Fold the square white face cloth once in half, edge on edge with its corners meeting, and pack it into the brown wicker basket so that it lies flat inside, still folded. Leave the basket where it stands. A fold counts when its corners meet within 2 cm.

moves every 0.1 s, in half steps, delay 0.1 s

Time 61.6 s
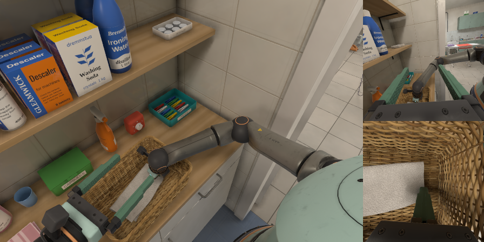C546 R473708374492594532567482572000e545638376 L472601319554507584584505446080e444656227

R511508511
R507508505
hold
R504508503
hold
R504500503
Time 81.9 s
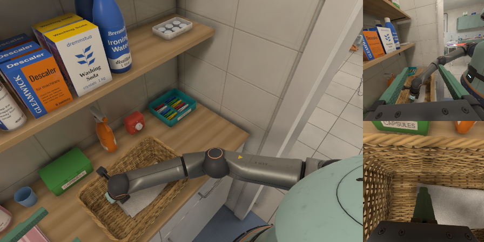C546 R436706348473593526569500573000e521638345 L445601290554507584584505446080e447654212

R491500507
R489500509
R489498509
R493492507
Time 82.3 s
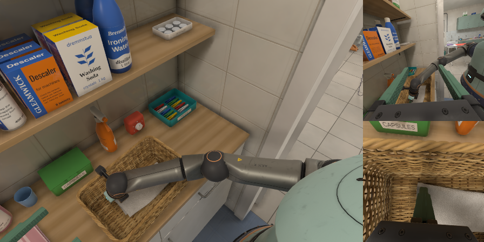C546 R434707349473593526569500573000e520638342 L445601290554507584584505446080e447654212

R500486504
R506474503
R515462504
R531454508498500502500
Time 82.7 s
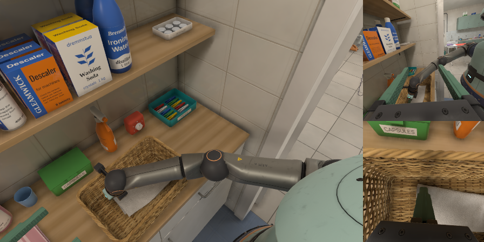C546 R434703350473593526569500573000e520636343 L445601290554507584584505446080e447654212

R546450511499500506500
R552450514499500506500
R548458510498500504500
R529474507500500502500
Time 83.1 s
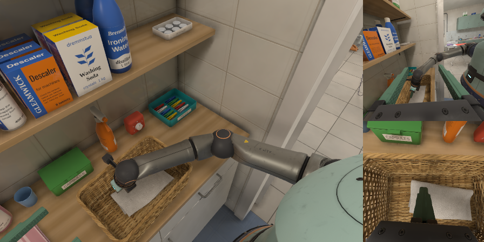C546 R442693352469592526568503573000e528632360 L445601290554507584584505446080e447654212

hold
hold
hold
R505508489498502496510
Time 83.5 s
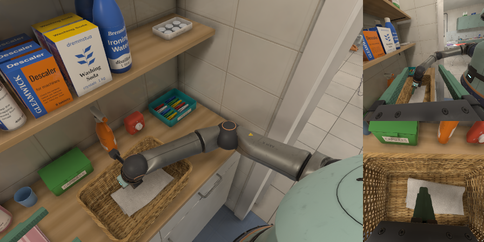C546 R446689353468591526568503573000e532631364 L445601290554507584584505446080e447654212

R509518477495502493518
R516530462493502489500
R520538451490502487521
R522542449490504485500
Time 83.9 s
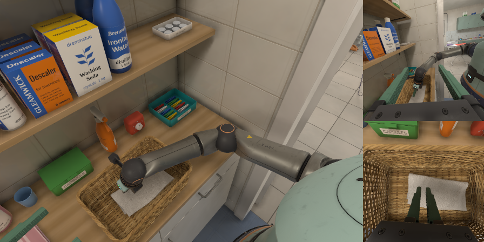C546 R448693349473593523569502572017e530633362 L445601290554507584584505446080e447654212

R520542451490504485504
R515540460493502489500
R511538473493500493500
R506536483495500495500
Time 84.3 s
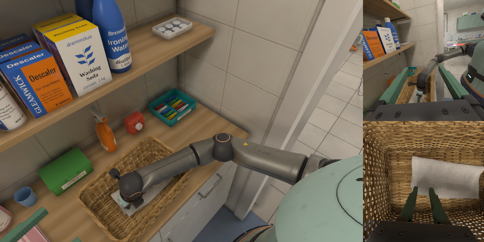C546 R452702338483597517571500570030e528637357 L445601290554507584584505446080e447654212

R503532492
R500524496
R500516500
R500510500
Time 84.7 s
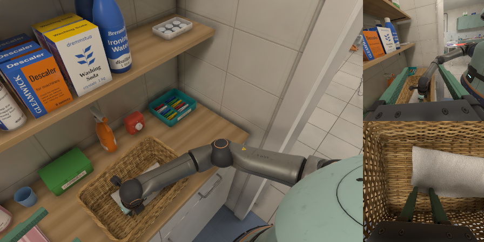C546 R453708336486598515571500570030e527640355 L445601290554507584584505446080e447654212

R500510500498500500490
R502510502498500498490
R504510502500500498490
R504510503500500500491
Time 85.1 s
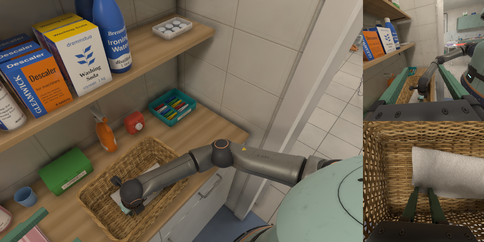C546 R453708336485598515571500570021e527640355 L445601290554507584584505446080e447654212

R505510505500500500490
R505510505500500498495
R505510505500500498495
R505510505
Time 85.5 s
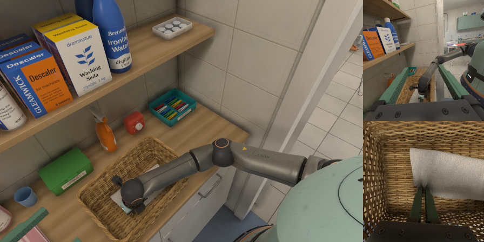C546 R453708336485598515571500570007e528640356 L445601290554507584584505446080e447654212

R507510505
hold
R505510505
R505510505500500498490
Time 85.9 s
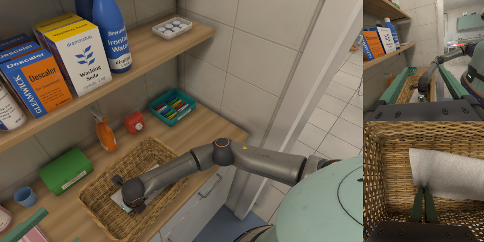C546 R453708337484598515571501571005e528640356 L445601290554507584584505446080e447654212

hold
hold
R502504504502502498500
R501494506
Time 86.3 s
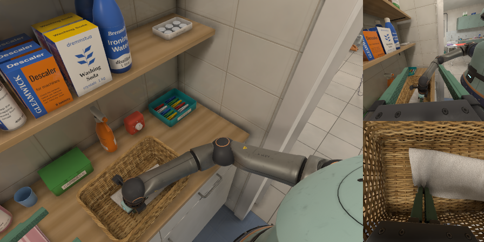C546 R454708337484598514571501571004e528640357 L445601290554507584584505446080e447654212

R497482506502500500500
R493472509502500504500
R487468510
R483472512502500502500
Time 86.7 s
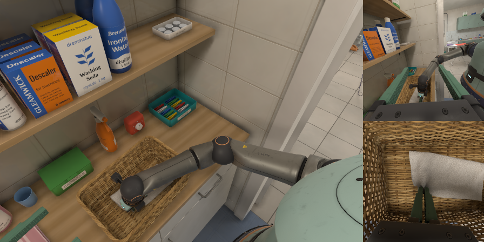C546 R453705338484597516571500570004e528639357 L445601290554507584584505446080e447654212

R485484510
R489496505502500502500
R496510500
R502522496
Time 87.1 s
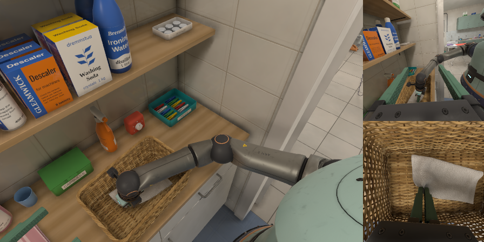C546 R450701340483597517571500570004e527636356 L445601290554507584584505446080e447654212

R503524494
R501518494
hold
hold
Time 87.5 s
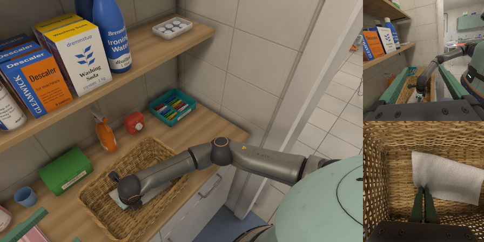C546 R450705339483597517571500570004e527638355 L445601290554507584584505446080e447654212

hold
R498498502
R497496504
R493492507
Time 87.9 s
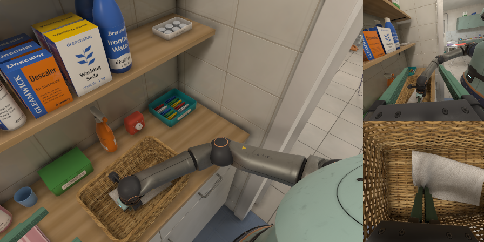C546 R450705339483597517571500570004e527639355 L445601290554507584584505446080e447654212

R491488509
R491492509
R491496507
R493502505
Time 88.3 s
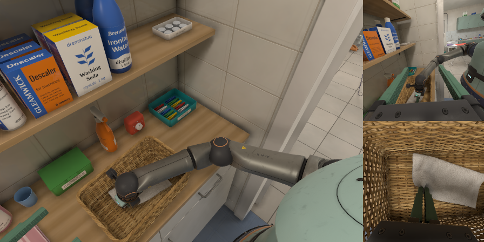C546 R448704341483597517571500570004e526637354 L445601290554507584584505446080e447654212

R495508505
R498510502
R500508500
hold
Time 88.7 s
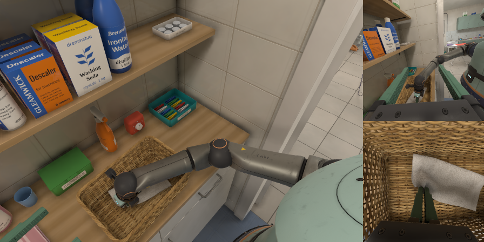C546 R447705342483597518571500570004e525638353 L445601290554507584584505446080e447654212

hold
hold
R504494498
R505486495
R509476495498500498500
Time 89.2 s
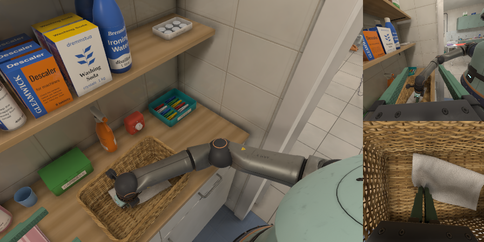C546 R448705341483597518571500570004e526638353 L445601290554507584584505446080e447654212

R511470493
R511466495498500498500
R510464497
R506464499498500498500
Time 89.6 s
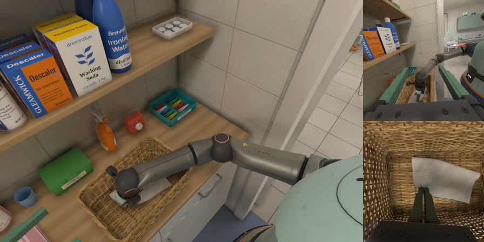C546 R450698340484597516571500570004e527635356 L445601290554507584584505446080e447654212

R504464502498500496500
R504472502
R502480502
hold
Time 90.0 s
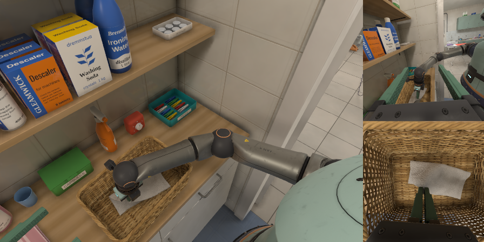C546 R451691340486598515571500570004e527632358 L445601290554507584584505446080e447654212

hold
R500500500
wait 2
R498504500500502500500
R494510501500504502500
R488516501502506502500
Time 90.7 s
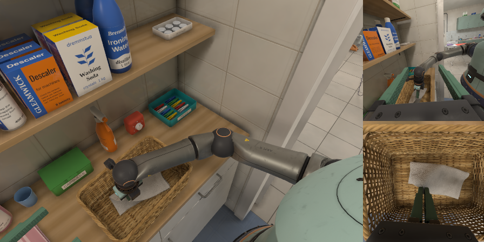C546 R451691341486598515572500570004e527631357 L445601290554507584584505446080e447654212

R484520502502508502500
R486524500502508502500
R490526499500508502500
R492526499500506502500
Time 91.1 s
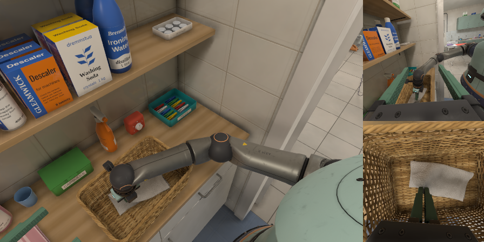C546 R448695341486597517575500566004e525633354 L445601290554507584584505446080e447654212

R494526497500504500500
R495526495500504500500
R497524494
R501524494
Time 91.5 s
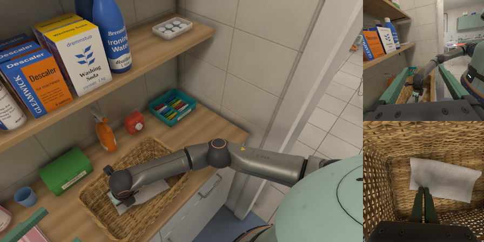C546 R447701340486597517578500563004e524635351 L445601290554507584584505446080e447654212

R502520496
R502514498
R502510498500502500500
hold
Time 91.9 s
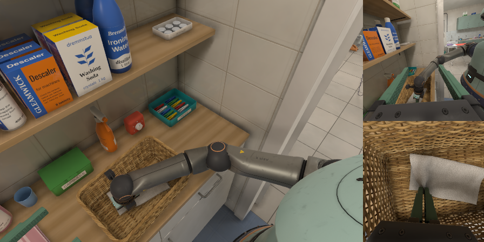C546 R447705339486597517578500563004e524637350 L445601290554507584584505446080e447654212

R500502500
hold
hold
R500500500500500500532
hold
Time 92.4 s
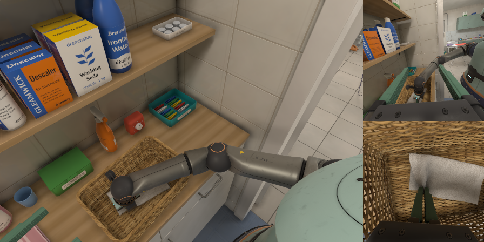C546 R447706339486597517578500562004e524638349 L445601290554507584584505446080e447654212

hold
hold
hold
hold
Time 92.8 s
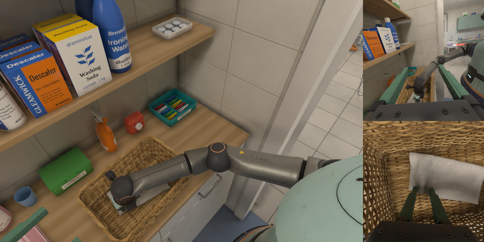C546 R447706339486597517578500562036e524638349 L445601290554507584584505446080e447654212

hold
R500492500
R500482502500498500503
R500468504
R502456504500498500508
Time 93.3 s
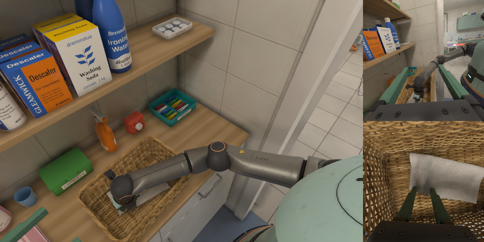C546 R447704339486597517578500563036e524637350 L445601290554507584584505446080e447654212

R506440503502496502500
R513430505505496505507
R521420508507496507500
R529414511507494509507
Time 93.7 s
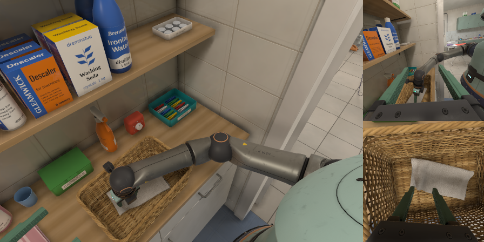C546 R448692340483597519576501565051e525631355 L445601290554507584584505446080e447654212

R535412508508492513500
R541416503508492513507
R550424496510494513500
R559430489510494513507
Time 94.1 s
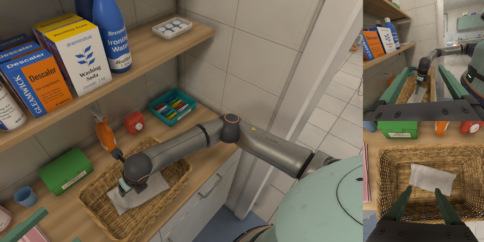C546 R456673342473593523572504569065e532623366 L445601290554507584584505446080e447654212

R567436484510494513500
R570440482508494513506
R566444482508494513500
R560448483507496511500e531456520
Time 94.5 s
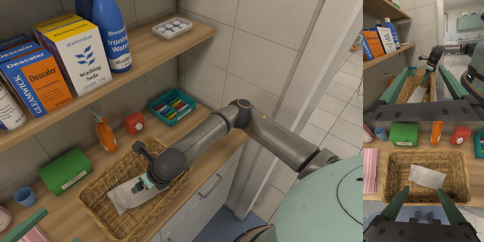C546 R470658339461588528569507572078e541617375 L445601290554507584584505446080e447654212

R545462487505496507500e524456511 Le501502506
R529478490502498504500e517468508
R514490496502500502500e508480503
hold
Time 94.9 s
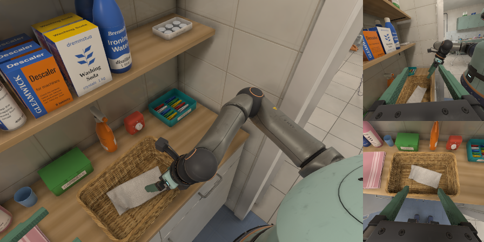C546 R480649336454584530566509575078e546609378 L445601290554507584584505446080e447654213

hold
hold
R490510501498500498500
R476522503496502497491
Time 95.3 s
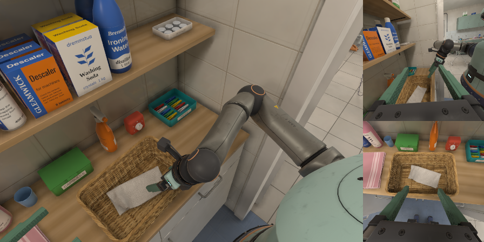C546 R480649336454583531566508575078e546608378 L445601290554507584584505446080e447654213

R459538507493504493500
R445552511493504489487
R435562512491506489500
R431566512491506489490
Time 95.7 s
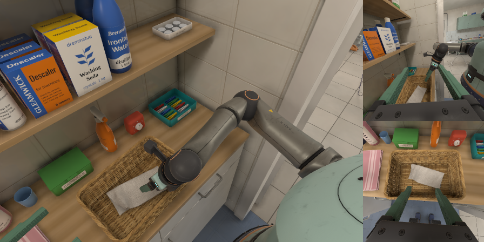C546 R472657337460587528568508573060e542612375 L445601290554507584584505446080e447654213

R433570510491506489500
R438572507491504489493
R448572500491504491500
R457574495491504491493
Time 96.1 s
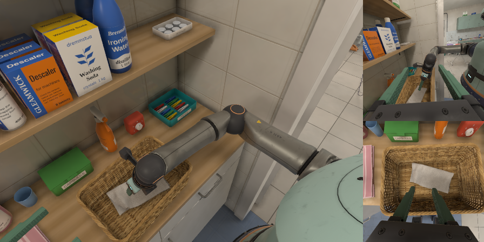C546 R458672339469592523572506569043e534620368 L445601290554507584584505446080e447654213

R463576492493504493500
R467574490493504493496
R473568489493504495500
R477562493496502497500
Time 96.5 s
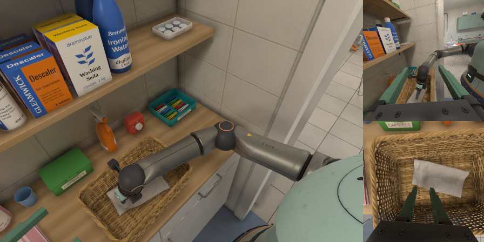C546 R450688338477595519575505566032e527628359 L445601290554507584584505446080e447654213

R485550496498500496500
R492540497498500498500
R496534498498500500500
R496528500498500500497
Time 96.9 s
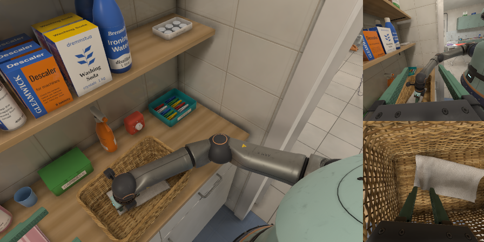C546 R446700336480597516576505565032e525633353 L445601290554507584584505446080e447654213

R498520500498500500497
R498514500
hold
hold
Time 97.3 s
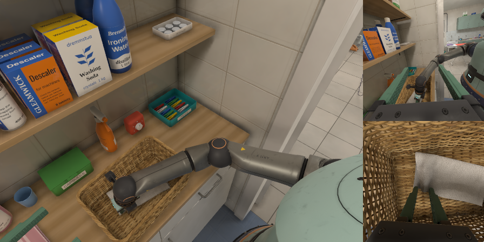C546 R446704336480597515576505565029e524636352 L445601290554507584584505446080e447654213

R500500498500500500491
hold
R500500500500500500489
hold
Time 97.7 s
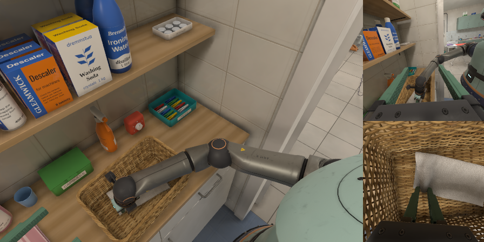C546 R446705336480597515576505565020e524636352 L445601290554507584584505446080e447654213

hold
hold
R500500500500500500495
R500500500500500500495
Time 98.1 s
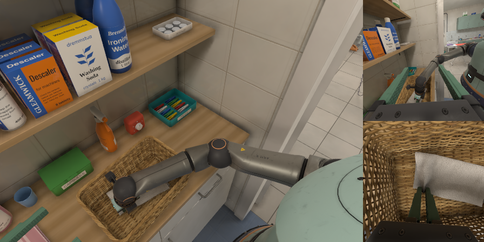C546 R446705336480597515576505565010e524636352 L445601290554507584584505446080e447654213

hold
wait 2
R500498500500500500490
hold
R500500500
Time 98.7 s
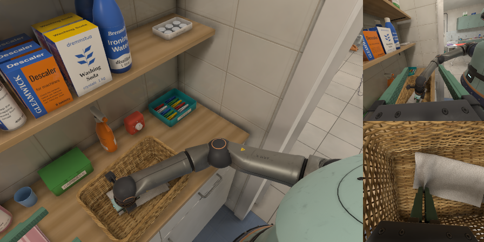C546 R446704336480597515576505565004e524636352 L445601290554507584584505446080e447654213

hold
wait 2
R500498500496500502500
R500494500491498507500
R498490500486494514500
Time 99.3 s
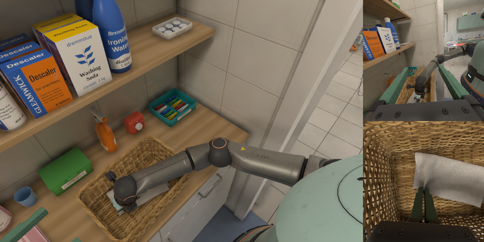C546 R446704336479597513575508565004e525636353 L445601290554507584584505446080e447654213

R498486500480494519500
R498488500478494519500
R498492500476494521500
R500494498476494521500
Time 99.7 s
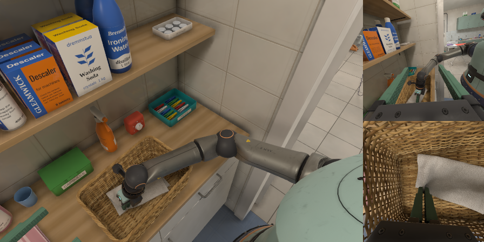C546 R445701336466594499570527566004e531638362 L445601290554507584584505446080e447654213

R502494500478496521500
R500496500484496516500
R500496500487496512500
R500498500
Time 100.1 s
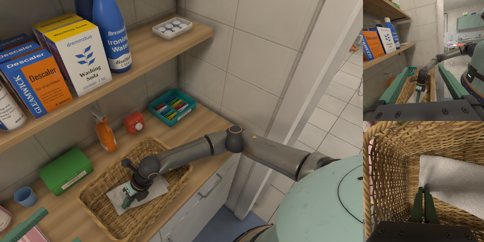C546 R445700337454587485564545563004e540642370 L445601290554507584584505446080e447654213

hold
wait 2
R502500504
R503502508
R507502511
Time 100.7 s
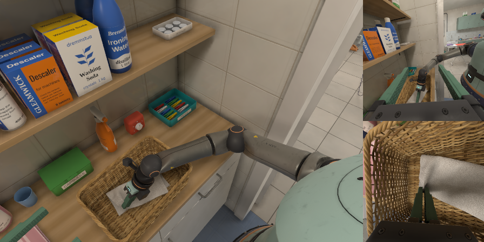C546 R446700337453587483563547562004e542643371 L445601290554507584584505446080e447654213

R510502515
R510502517
R510502517
R508500513
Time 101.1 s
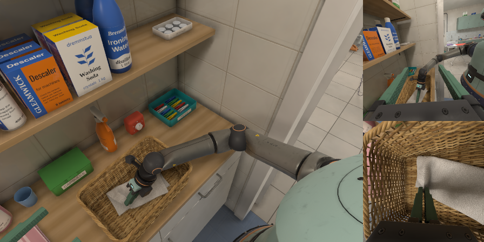C546 R447700340453587483563547562004e544644372 L445601290554507584584505446080e447654213

R505500509
hold
hold
hold
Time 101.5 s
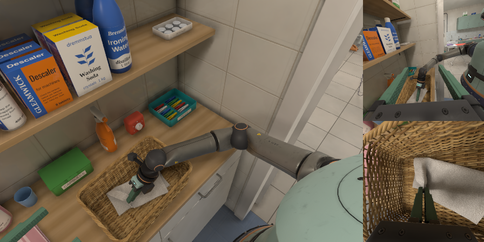C546 R448700342453587483563547562004e545644374 L445601290554507584584505446080e447654213

R498500496
R495500491
R490498483
R487498479
R488498481
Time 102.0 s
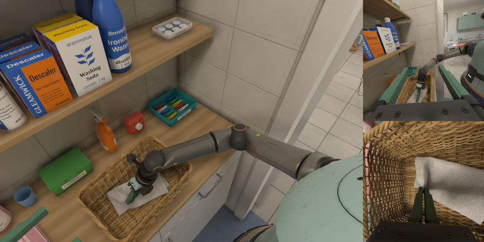C546 R447700340453587483563547562004e544644373 L445601290554507584584505446080e447654213

R490498487500500500540
R495498493500500500540
R500500498500500502540
hold
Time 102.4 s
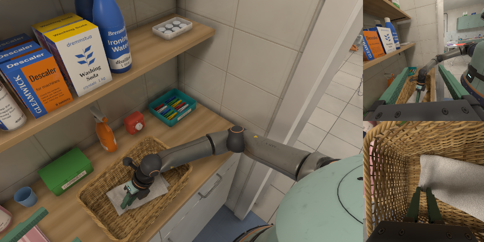C546 R445700337453587483563546562020e541643370 L445601290554507584584505446080e447654213

hold
hold
hold
hold
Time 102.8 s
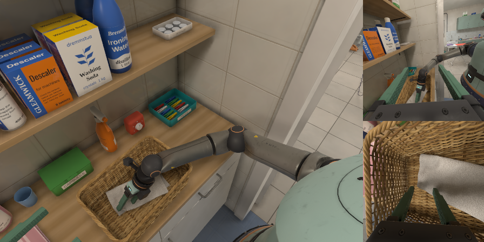C546 R446700337452586483562547563051e542644371 L445601290554507584584505446080e447654213

hold
R500498500500500498500
R502494502502500498503
R504488503503500496500
R506488503505500495500
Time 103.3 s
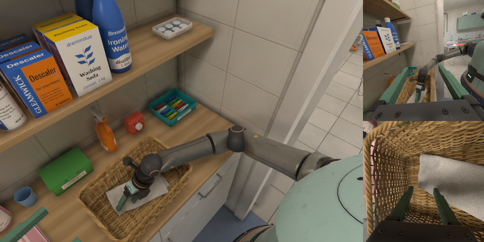C546 R446699337454587484563546563054e542643371 L445601290554507584584505446080e447654213

R504488502503500496500
R504492502
hold
hold
